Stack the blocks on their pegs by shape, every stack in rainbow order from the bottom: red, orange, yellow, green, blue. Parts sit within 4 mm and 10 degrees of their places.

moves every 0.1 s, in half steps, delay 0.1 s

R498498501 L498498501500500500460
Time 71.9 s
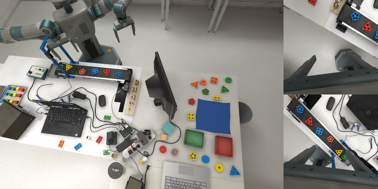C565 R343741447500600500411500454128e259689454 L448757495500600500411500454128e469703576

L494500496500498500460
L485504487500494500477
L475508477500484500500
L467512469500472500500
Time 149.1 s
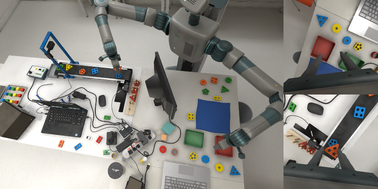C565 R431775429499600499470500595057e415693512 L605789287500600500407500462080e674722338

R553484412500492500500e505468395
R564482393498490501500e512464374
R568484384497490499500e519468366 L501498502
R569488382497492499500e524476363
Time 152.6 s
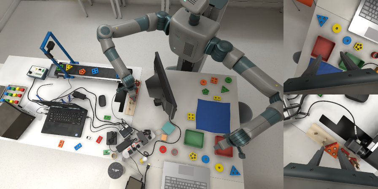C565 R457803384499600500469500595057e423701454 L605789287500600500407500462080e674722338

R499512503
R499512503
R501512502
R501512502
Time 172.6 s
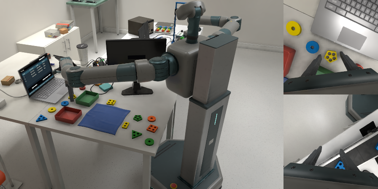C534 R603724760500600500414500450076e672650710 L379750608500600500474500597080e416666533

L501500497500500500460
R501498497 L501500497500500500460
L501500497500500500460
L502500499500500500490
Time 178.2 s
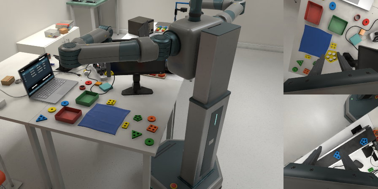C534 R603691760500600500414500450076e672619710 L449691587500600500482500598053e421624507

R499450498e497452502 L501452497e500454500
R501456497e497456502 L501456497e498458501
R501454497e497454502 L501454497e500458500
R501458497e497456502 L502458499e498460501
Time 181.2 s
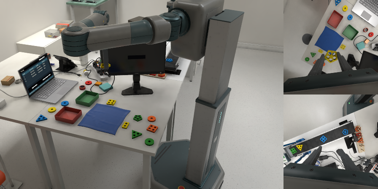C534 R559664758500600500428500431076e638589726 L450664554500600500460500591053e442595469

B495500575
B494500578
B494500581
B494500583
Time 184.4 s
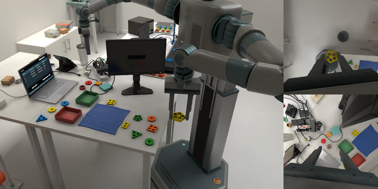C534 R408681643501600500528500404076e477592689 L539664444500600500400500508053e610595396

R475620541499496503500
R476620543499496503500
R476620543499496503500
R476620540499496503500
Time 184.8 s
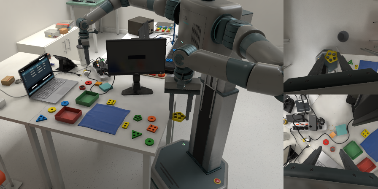C534 R403703650501600500530500405076e473598686 L539664444500600500400500508053e610595396

R479622536499496503500
R483618528499496503500
R486610519
R493594512501498502500e467552452
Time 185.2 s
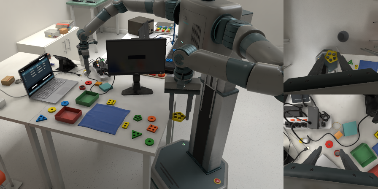C534 R400724656501600500532499405076e466606678 L539664444500600500400500508053e610595396

R497576507501498502500e474542457
R499554503
R500534500
R502516499
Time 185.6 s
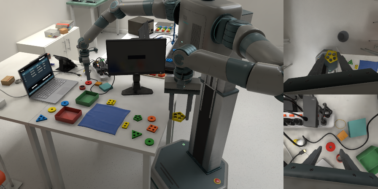C534 R399737657501600500533500406076e462614671 L539664444500600500400500508053e610595396

hold
hold
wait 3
R502496499
hold
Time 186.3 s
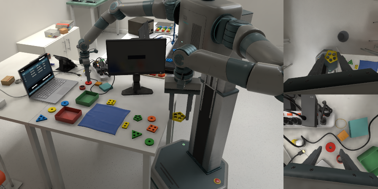C534 R398739657500600500533500406076e462615670 L539664444500600500400500508053e610595396

hold
R503512501
R503528501
R503544501
R502548499
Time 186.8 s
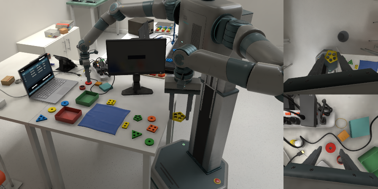C534 R399742658500600500533500406076e461617669 L540664444500600500400500508053e610595396

R501542502
R503528501
R503514501
hold
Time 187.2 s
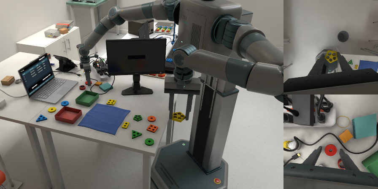C534 R398749658500600500533500406076e460623666 L539664444500600500400500508053e610595396

hold
R502496499500500500460
R502496499500500500460
R502496499500500500460
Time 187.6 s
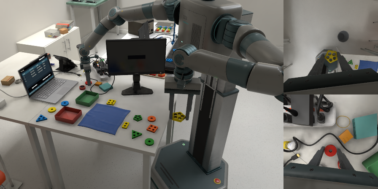C534 R399749658500600500533500406050e460624665 L539664444500600500400500508053e610595396

R502498499500500500490
R503498501500500500490
R503498501500500500490
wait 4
R502478499
R502456499
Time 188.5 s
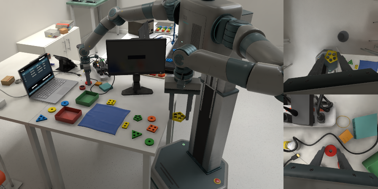C534 R399749658500600500533500406050e460624665 L539664444500600500400500508053e610595396

R500422500
R500398500500498500500
R495378496500494500500
R490370492500494500500
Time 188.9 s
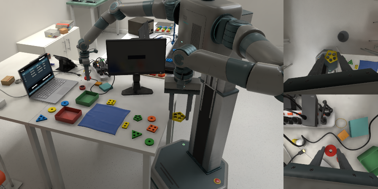C534 R398736657500600500534500406050e462616671 L539664444501600500400500508053e610595396

R479368487499494498500e510440522
R470370484499494498500e500444507
R460374481499492498500e491452494
R454376475500492500500e487460487
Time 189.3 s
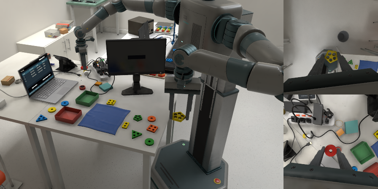C534 R394714655500600500538500407050e465604677 L539664444500600500400500508053e610594396

R452376475502492499500
R452376475502494499500
R454380475502494499500
R458390478500496500500
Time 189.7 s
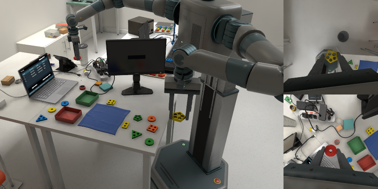C534 R385692651500600500542500409050e463597674 L539664444500600500400500508053e610595396

R462404480500496500500
R470422484
R479444487
R487462492
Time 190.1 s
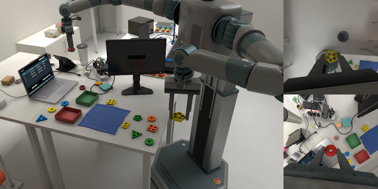C534 R378676648500600500544499410050e459592670 L539664444500600500400500508053e610595396

R495480496
hold
hold
hold
B498500501
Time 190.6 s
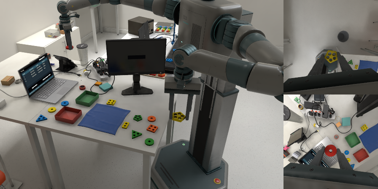C534 R377673647500600500544500410050e458591668 L539664444500600500400500508053e610595396

B491500502
B480500503
B469500504
R512490504499500503500 B459500506
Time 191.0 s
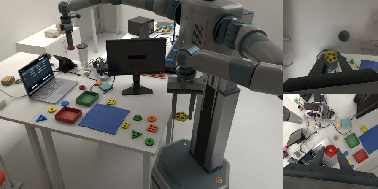C534 R380674647501600500544500410050e461591669 L544664446501600501400501508053e614595398

B451500507
R506496501 B444500508
B439500509
B435500510
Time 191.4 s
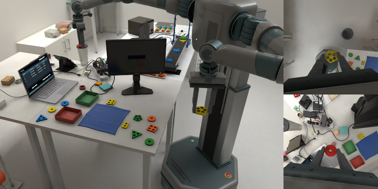C534 R399673654500600500546500411050e478590677 L567663456500600500400500505053e636595408

B432500510
B431500510
B433500509
B436500509
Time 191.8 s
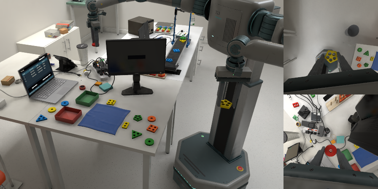C534 R422673662500600500549500413050e500591686 L596664469500600500400500502053e666595423

B441500509
B447499508
B455500507
B463500505
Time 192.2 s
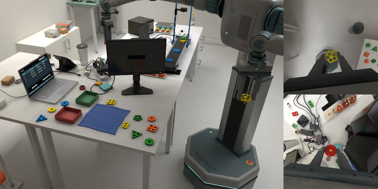C534 R442673669500600500551500414050e519591696 L620664480500600500400500500053e692595437

B473500504
B483500502
B493500501
B497496500
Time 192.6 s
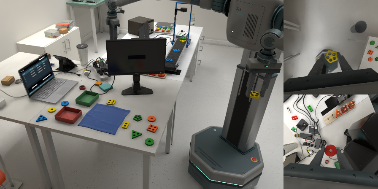C534 R450673673500600500552500415050e528591700 L631663486500600500400500499053e704595444

B495490500
B490484500
B485477500
B481471500
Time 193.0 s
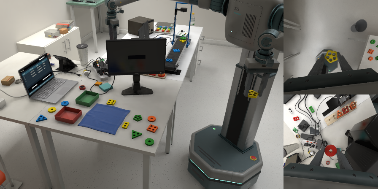C534 R449673677500600501552501415050e528591705 L630664490501600501400501499053e705595449

B477465501
B474460501
B471456500
B469452500
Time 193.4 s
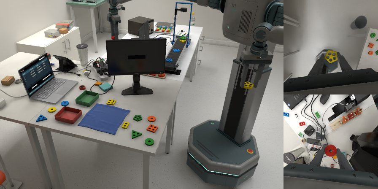C534 R449673696500600500552500415050e528591723 L630664510500600500400500499053e705595466

B466448501
B464444501
B462442500
B461440500
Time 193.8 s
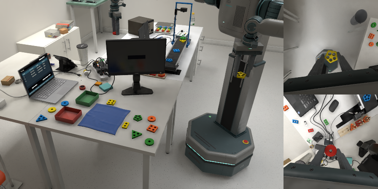C534 R449673723500600500552500415050e528591749 L631664537500600500400500499053e705595492

B461439501
B461439501
B461440500
B462441500
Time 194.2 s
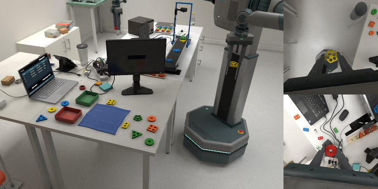C534 R449673754500600500552500415050e528591779 L630664568500600500400500498053e705595524

B463443501
B464446501
R503496498 B466449500
B469453500
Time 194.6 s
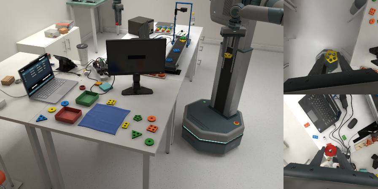C534 R448673783500600500553500415050e528591808 L630663597500600500400500498053e705595553

B473457500
B476462500
B479467500
B483474501
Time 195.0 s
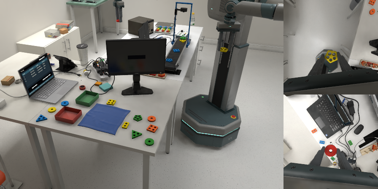C534 R448673804500600500553500415050e527591831 L630663618500600500400500498053e705595575

B487480501
B491486500
B495492500
B501495499
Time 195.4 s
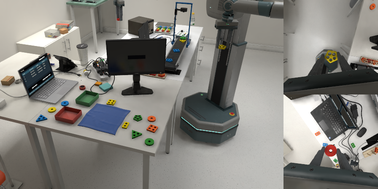C534 R448673813500600500553500415050e527591842 L630663628500600500400500498053e705595587

B510490496
B521480492
B530470489
B537463487
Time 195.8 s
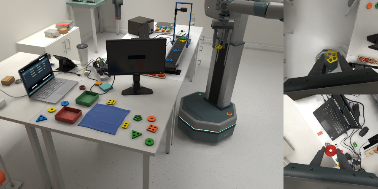C534 R442672817499600500551501414050e522591845 L622664629500600501400500500053e697595588

B541459485
B542458484
B538461485
B532468488
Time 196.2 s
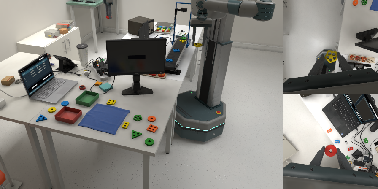C534 R419674834500600500547500412050e503591856 L590664638501600500400501504053e666595592

B524476491
B514486495
hold
hold
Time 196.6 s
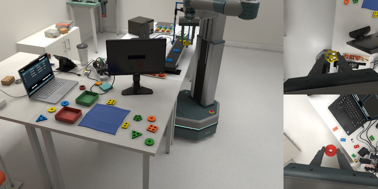C534 R409674842500600500545500411050e491590865 L575664642501600500400501506053e648595595

hold
hold
hold
hold
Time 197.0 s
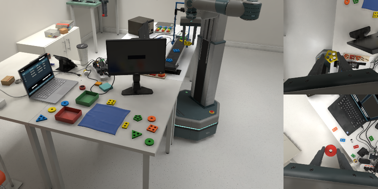C534 R411673842500600500545500411050e491591865 L577664642500600500400500506053e648595595

hold
hold
hold
hold
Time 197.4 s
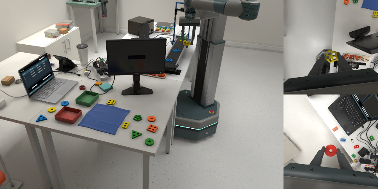C534 R410673842500600500545500411050e491591865 L576664642501600500400501506053e647595595

hold
hold
L495510513
L489522529
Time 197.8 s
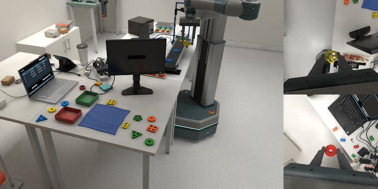C534 R410673842500600500545500411050e491591865 L576664642500600500400500506053e647595595

L477542552500504500500
L466558571501506502500
L457572582501508502500
L453580587501508502500e376542514
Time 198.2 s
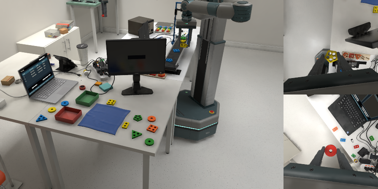C534 R410673842500600500545500411050e491591865 L571672651501600500400501508053e637597595

L452586586501510502500
L451590584501510502500
L450594575501508502500
L445598569499508503500
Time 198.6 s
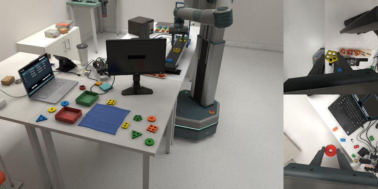C534 R410673842500600500545500411050e491591865 L562687666501600500401501514053e615606598

L443600563
L443602558502504503500e419570548
L441606552502502503500
L442606546
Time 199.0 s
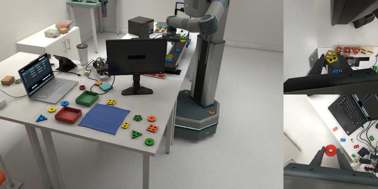C534 R410673842500600500545500411050e491591865 L551705677500600500401500517053e598619606

L448604540499502503500
L454598531499502503500
L464584522
L476570511
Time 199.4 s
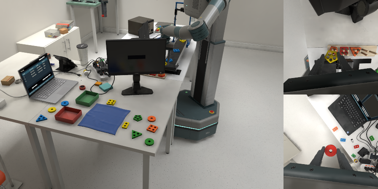C534 R410673842500600500545500411050e491591865 L542723684500600500402500518053e587631614

L488550503
L497534499
L502516499
hold
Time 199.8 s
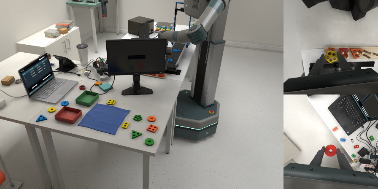C534 R410673842500600500545500411050e491591865 L539732685499600500402499518053e586638618

L502500499
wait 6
L503500501
L504504502
L504508502502498499500
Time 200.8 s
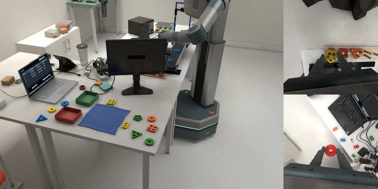C534 R410673842500600500545500411050e491591865 L539733685499600500402499518053e586638618

L504512502
L503512501
L502512499
L502512499
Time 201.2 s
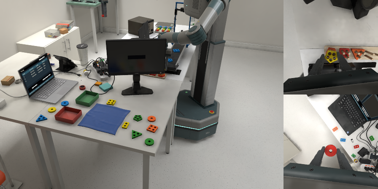C534 R410673842500600500545500411050e491591865 L539735686500600501402500517053e586639619

L503514501
L503514501
L503514501
L502512499
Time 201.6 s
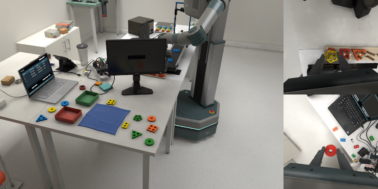C534 R410673842500600500545500411050e491591865 L539737686500600501402500517053e586641620

L502512499
L502512499e495500503
L503512498
L502512499
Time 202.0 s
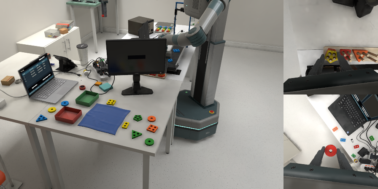C534 R410673842500600500545500411050e491591865 L539740686500600501402500517053e586642620

L502512499
L503510501500500500510
L503506501500500500509
L503502501
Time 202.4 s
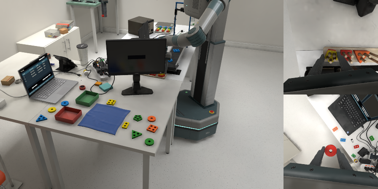C534 R410673842500600500545500411050e491590865 L539742686500600501402500517063e586643621

hold
hold
hold
R513502484 L502480499
R522510465 L502456499
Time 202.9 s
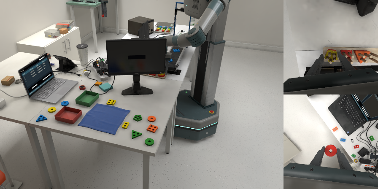C534 R410673842500600500545500411050e491590865 L539743686500600501402500517062e586643621

R537520437500498500500 L503422501501498502500
R548528414500496500500 L508396504500496500500
R558536396 L516378509500490500500
R562538388500496500500 L521368517499486498516
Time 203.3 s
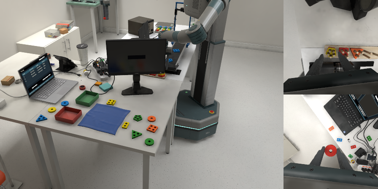C534 R416678831500600501547501412050e492591866 L540729686500600501401499516062e586637618

R565540386497494499500e484504477 L526366521499484498500e479432487
R565540386497494499500 L526366524499484498500
R565540386497494499500 L526370524499484498500
R564540384500494500500 L526376524499484498500
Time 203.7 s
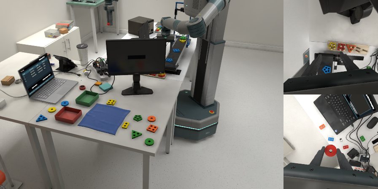C534 R427685811500600500549500413050e490591863 L543706690499600501400499506078e583626615

R564542384500494500500 L525392519499488498500
R564540384500494500500e466506436 L521412517499490498500
R564540384499494498500 L515438512
R564538384497494499500 L510460508
